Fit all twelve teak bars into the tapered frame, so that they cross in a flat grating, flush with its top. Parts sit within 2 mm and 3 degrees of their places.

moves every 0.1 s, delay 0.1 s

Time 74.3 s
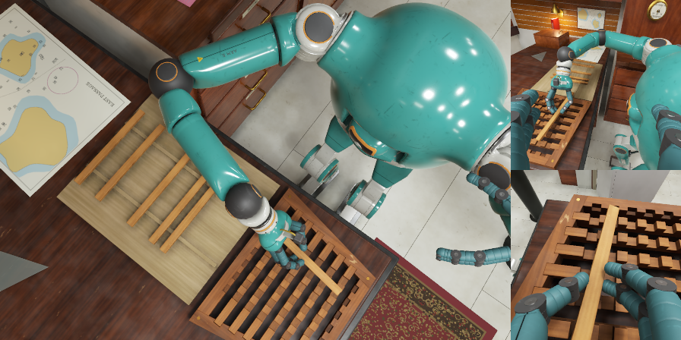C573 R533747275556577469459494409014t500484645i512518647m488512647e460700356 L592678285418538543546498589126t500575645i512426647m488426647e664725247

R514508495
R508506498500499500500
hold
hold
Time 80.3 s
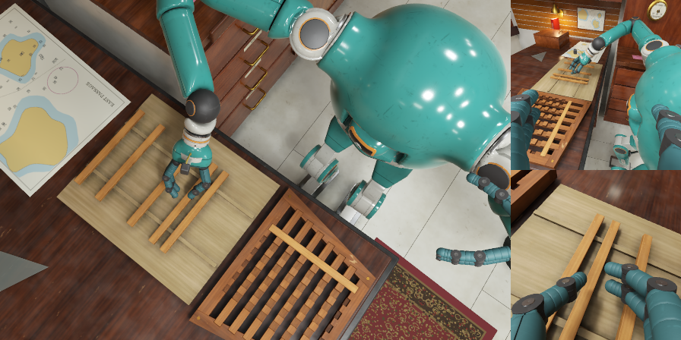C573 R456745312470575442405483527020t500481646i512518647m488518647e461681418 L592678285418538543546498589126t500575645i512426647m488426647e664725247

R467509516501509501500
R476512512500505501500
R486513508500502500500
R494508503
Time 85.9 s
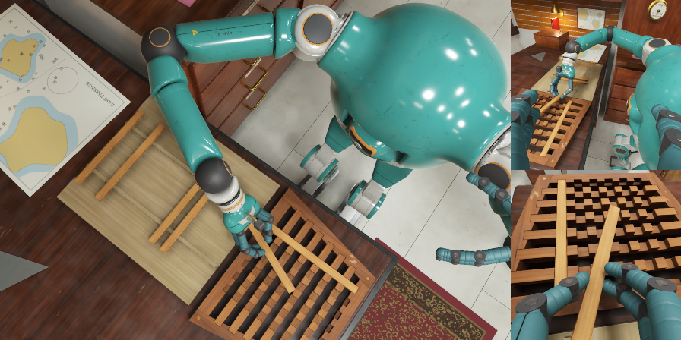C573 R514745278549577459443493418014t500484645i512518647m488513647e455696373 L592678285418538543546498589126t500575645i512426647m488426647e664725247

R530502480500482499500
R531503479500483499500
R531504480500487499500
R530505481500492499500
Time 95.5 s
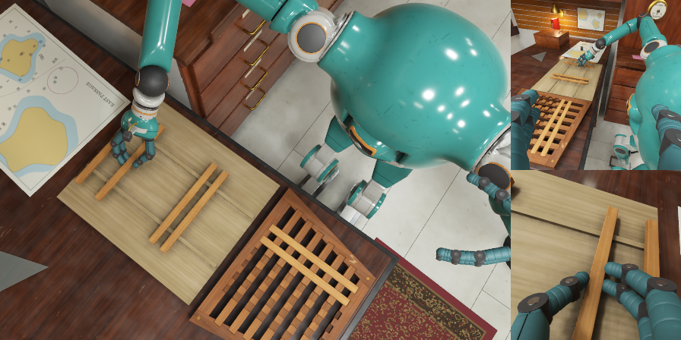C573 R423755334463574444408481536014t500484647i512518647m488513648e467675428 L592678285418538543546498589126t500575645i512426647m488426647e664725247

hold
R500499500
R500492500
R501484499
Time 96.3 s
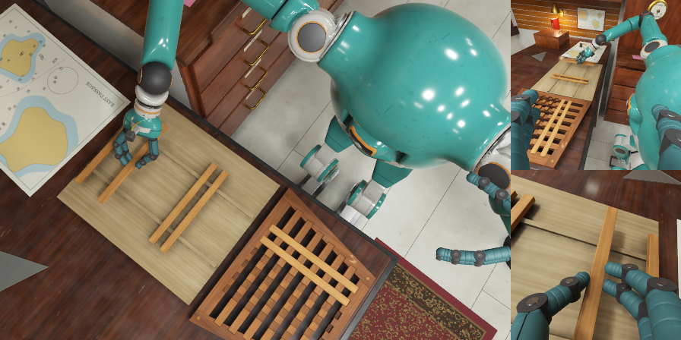C573 R431746328467574442406482530014t500485646i512518647m488513648e468673429 L592678285418538543546498589126t500575645i512426647m488426647e664725247

R538496472500483498500
R537498472500481498500
R535499473500481498500
R535500473501481498500
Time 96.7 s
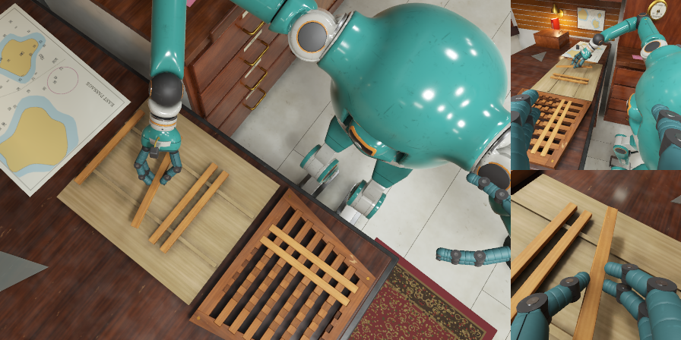C573 R448745316485575436401484504014t500485646i512518647m488513648e465677424 L592678285418538543546498589126t500575645i512426647m488426647e664725247

R535500473501481498500
R535500474500482498500
R535500474500482498500e488514478
R535501473500481498500e488513474
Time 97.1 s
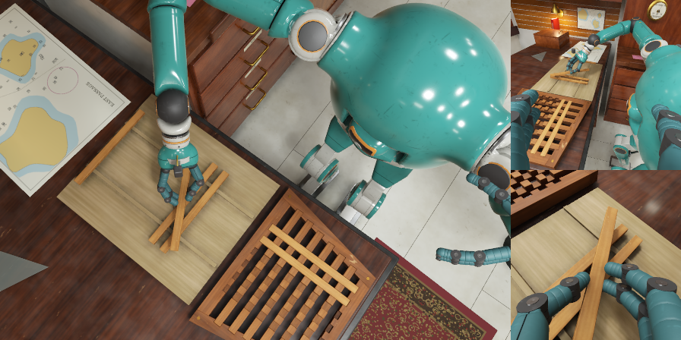C573 R464745305505576436404486477014t500485646i512518647m488513648e460683416 L592678285418538543546498589126t500575645i512426647m488426647e664725247

R534500473500481499500
R534500473501481499500
R535500473501481498500
R535501473500481498500
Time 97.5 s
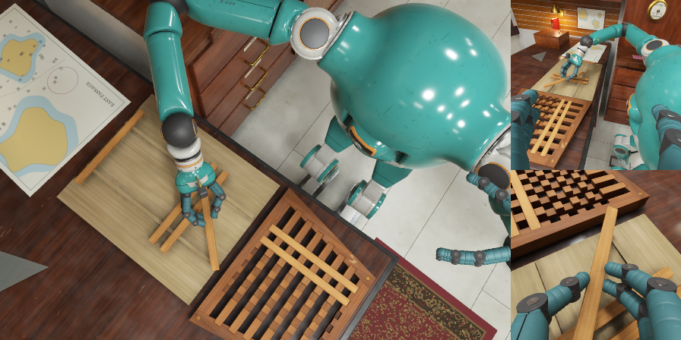C573 R480745294525577441414489450014t500485646i512518647m488513648e455691402 L592678285418538543546498589126t500575645i512426647m488426647e664725247

R535500473500482498500
R534500473500482498500
R535500472500482498500
R535500472500482499500e502512455
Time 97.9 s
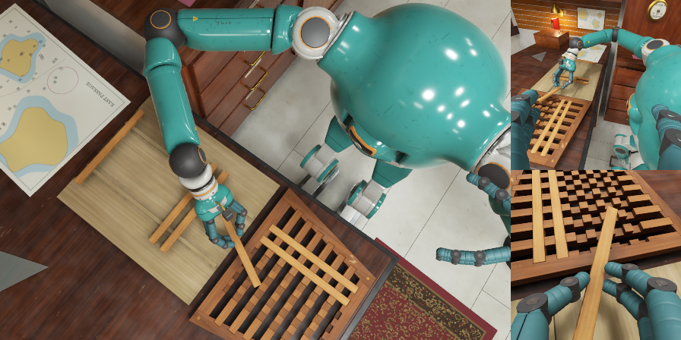C573 R496745282542576450431491428014t500485646i512518647m488513648e454699385 L592678285418538543546498589126t500575645i512426647m488426647e664725247

R535501472501482499500
R535501472501482499500
R537502471500482498500
R538502471500484498500
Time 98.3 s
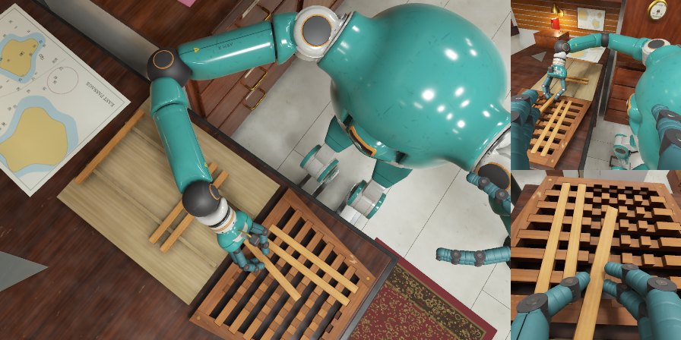C573 R512746271556575465454493412014t500485646i512518647m488513648e458704363 L592678285418538543546498589126t500575645i512426647m488426647e664725247

R536503473500489499500
R532505476500493500500
R523507483e513502475
R515507489e508500486
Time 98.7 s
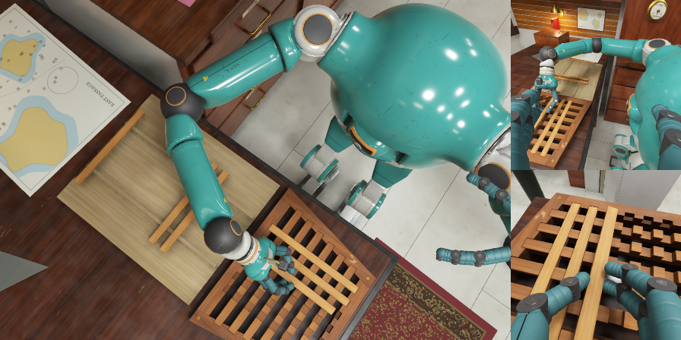C573 R527748260560575473465494407014t500485646i512518647m488513648e465707348 L592678285418538543546498589126t500575645i512426647m488426647e664725247

R507504494
hold
hold
hold
R500502502498500501500
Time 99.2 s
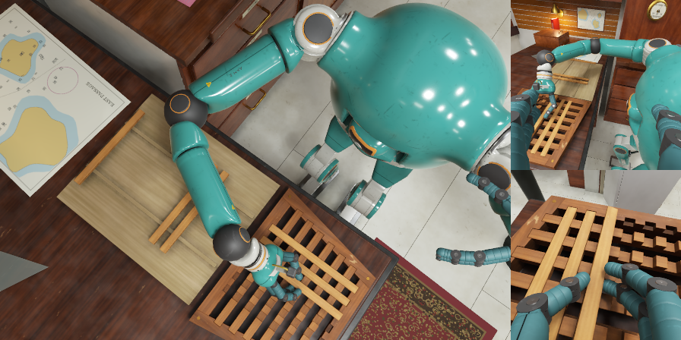C573 R528749259560575472465494407014t500485646i512518647m488513648e466707346 L592678285418538543546498589126t500575645i512426647m488426647e664725247

R500504503497500501500
R500505502498500501500
R500504500
R501502499
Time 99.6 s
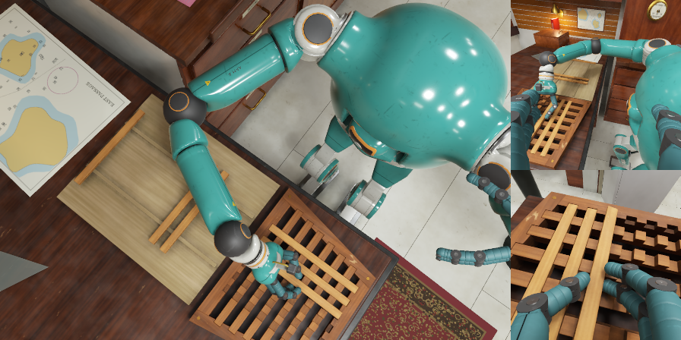C573 R528751260559575470465490407014t500485646i512518647m488513648e465708348 L592678285418538543546498589126t500575645i512426647m488426647e664725247

R502501499
R501501500499500499500
R500502500
R499502499
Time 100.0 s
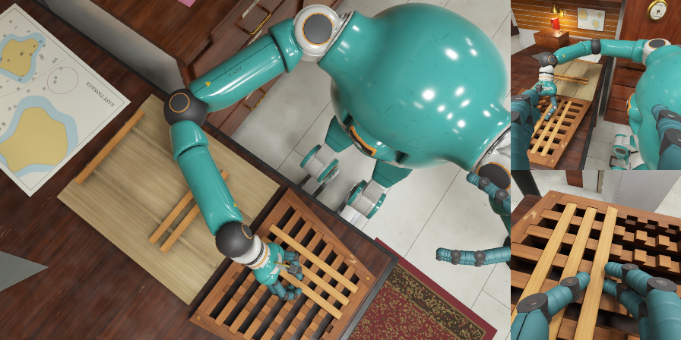C573 R528751260559574469465490407014t500485646i512518647m488513648e465709348 L592678285418538543546498589126t500575645i512426647m488426647e664725247

R498501498
R499500499499500500500
R499500500498500501500
R500500501496500503500
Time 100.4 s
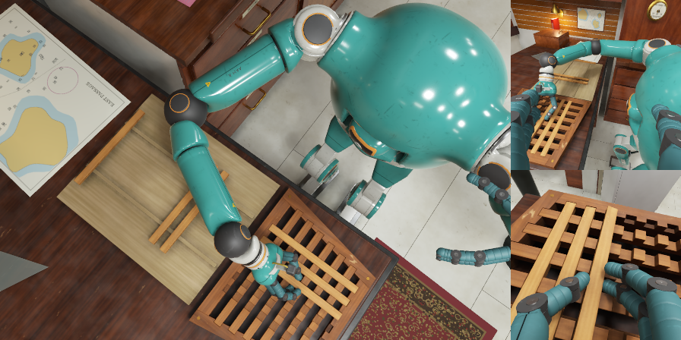C573 R528751259559574468465489407014t500484646i512518647m488513648e465709348 L592678285418538543546498589126t500575645i512426647m488426647e664725247

R500501501495500504500
R501501501494500504500
R501501501494500504500
hold
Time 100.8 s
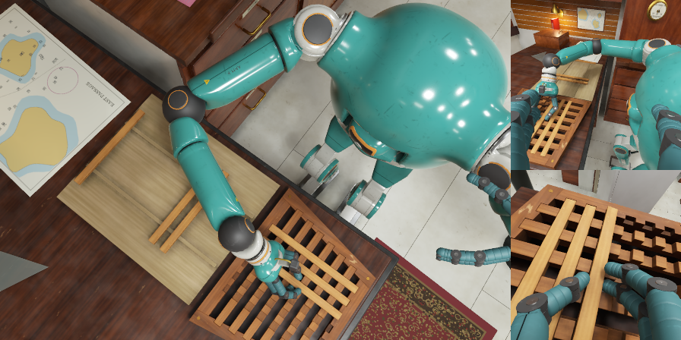C573 R528752260555575463465480408014t500484646i512518647m488513648e464709350 L592678285418538543546498589126t500575645i512426647m488426647e664725247

R500500501499500501500
hold
R500499500
hold
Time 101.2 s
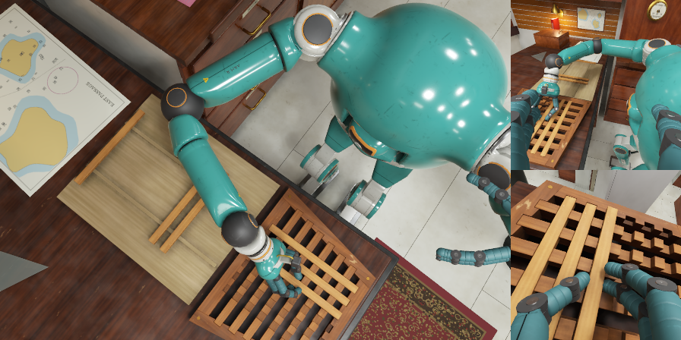C573 R528752260554575461466477409014t500485646i512518647m488513648e464708351 L592678285418538543546498589126t500575645i512426647m488426647e664725247

hold
Rt500499500m500499500
Rt500501500m500499500
R500497500t500499500i500502500m500501500
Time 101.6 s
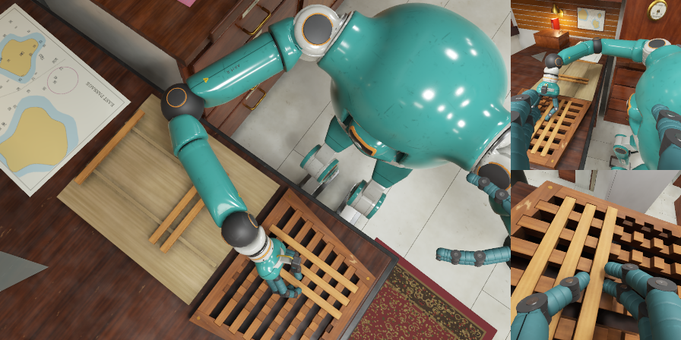C573 R528752260554575461466478409015t500484646i512518647m488513648e464708351 L592678285418538543546498589126t500575645i512426647m488426647e664725247

R500495500t500498500i500503500m500503500
R500496500i500502500
Ri500499500
Rm500504499
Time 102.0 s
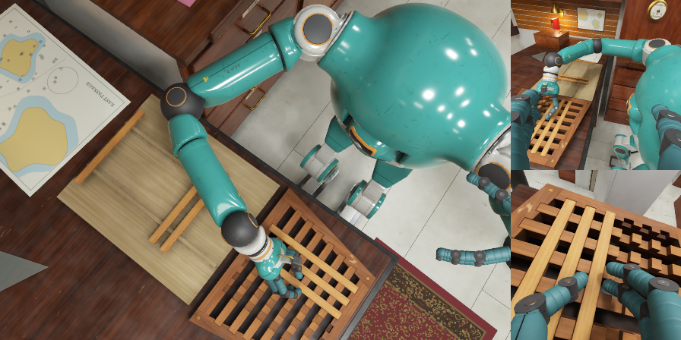C573 R528750260554575461466478409019t500482646i512520647m488516648e464708350 L592678285418538543546498589126t500575645i512426647m488426647e664725247

Ri500498500m500502499
R499499501
R495493503
R490487507500501500500
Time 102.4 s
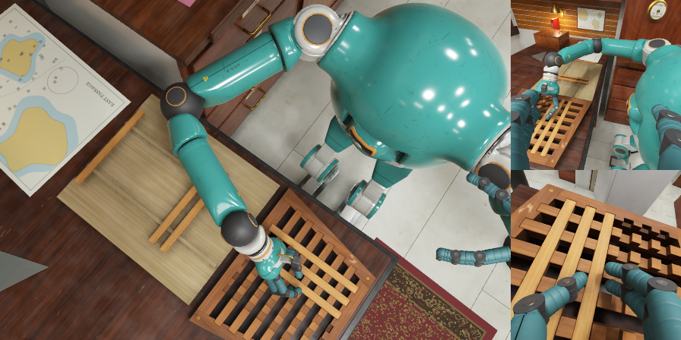C573 R527749260554575461466478409019t500481646i512518647m488518647e463707351 L592678285418538543546498589126t500575645i512426647m488426647e664725247

R480487515500503500500
R470491523500506500500
R463495529500510499500
R460497531500514499500e485487550
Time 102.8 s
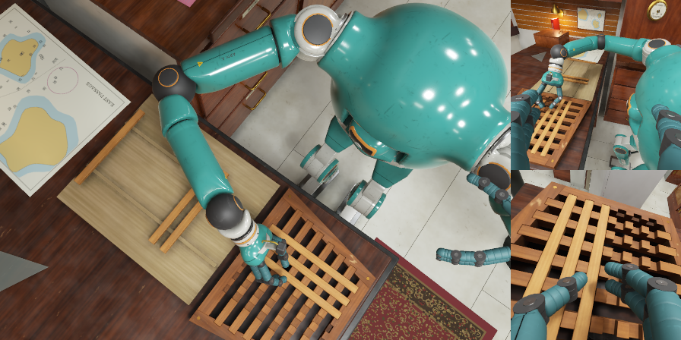C573 R513745271549574455455478414019t500481646i512518647m488518647e457704365 L592678285418538543546498589126t500575645i512426647m488426647e664725247

R459498532500517499500
R459499532500519500500
R460500531500519500500
R460500531500518499500
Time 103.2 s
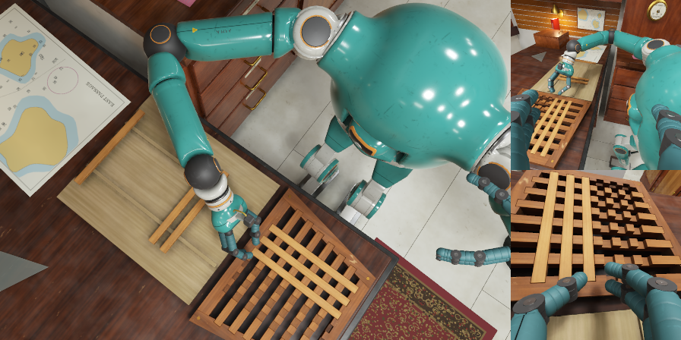C573 R497744282537574444435477427019t500481646i512518647m488518647e453697387 L592678285418538543546498589126t500575645i512426647m488426647e664725247

R460500531500518499500
R460500531500519500500
R460500530500519500500
R460500530500518499500
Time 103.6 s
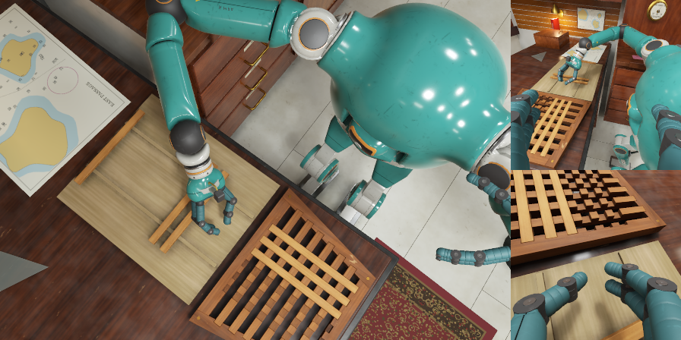C573 R479745295521573435417478449019t500481646i512518647m488518647e456690406 L592678285418538543546498589126t500575645i512426647m488426647e664725247

R460499531500518499500
R460499531501519500500
R459500530501519500500
R460500530500519499500
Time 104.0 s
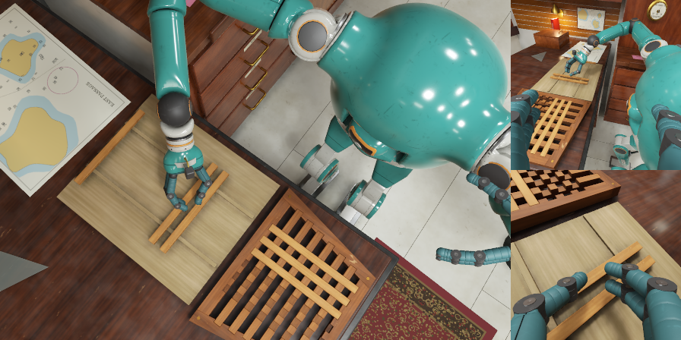C573 R458744309500573432405479477019t500481646i512518647m488518647e462681420 L592678285418538543546498589126t500575645i512426647m488426647e664725247

R460500530500518500500
R460500530500518500500
R459500530500519500500
R459500530500519499500
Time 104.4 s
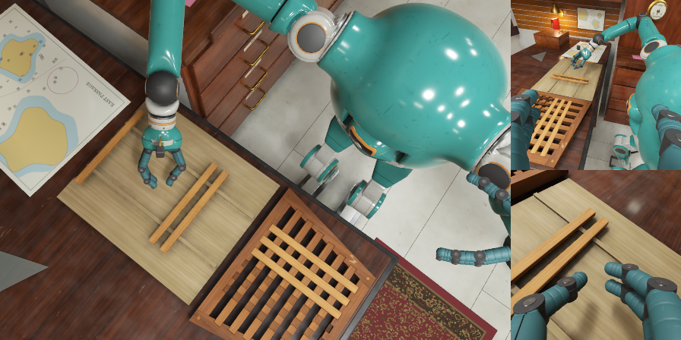C573 R442744321484573434402480501019t500481646i512518647m488518647e467674427 L592678285418538543546498589126t500575645i512426647m488426647e664725247

R459501530500519500500
R460501530500518500500e508494509
R459503531500516500500
R459503530500514500500
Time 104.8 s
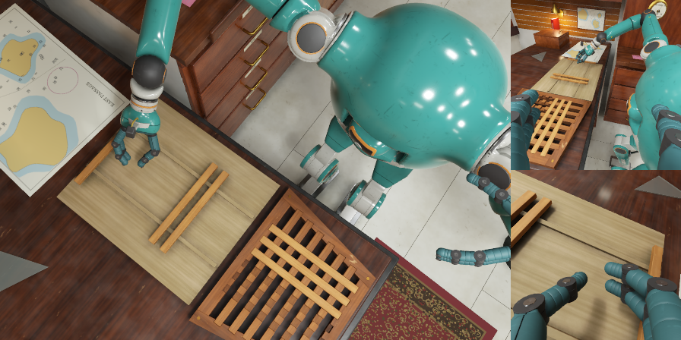C573 R422745335467573440406481529019t500481646i512518647m488518647e471670431 L592678285418538543546498589126t500575645i512426647m488426647e664725247

R463506528501510500500
R468507523500505500500
R477510517500502500500
R486511511
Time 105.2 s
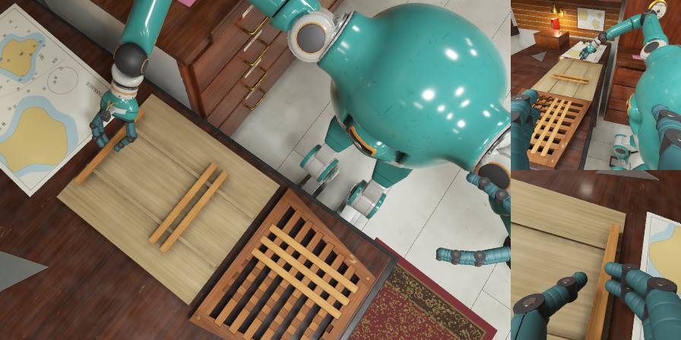C573 R410748343463573443408482535019t500481646i512518647m488518647e471671431 L592678285418538543546498589126t500575645i512426647m488426647e664725247

R493507505
hold
R500500500
hold
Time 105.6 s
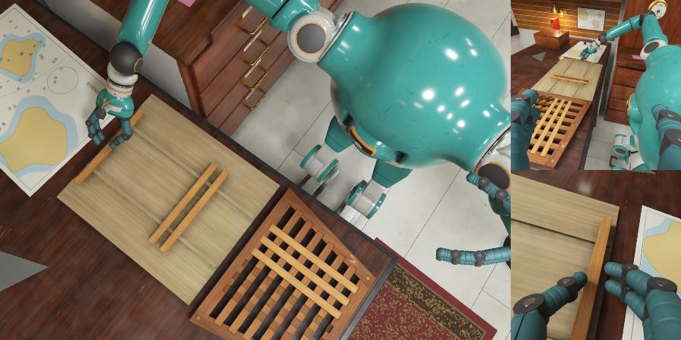C573 R408750345463573443408481535019t500481646i512518647m488518647e470672431 L592678285418538543546498589126t500575645i512426647m488426647e664725247

R500501500
R501507499
R501512498
R501512499
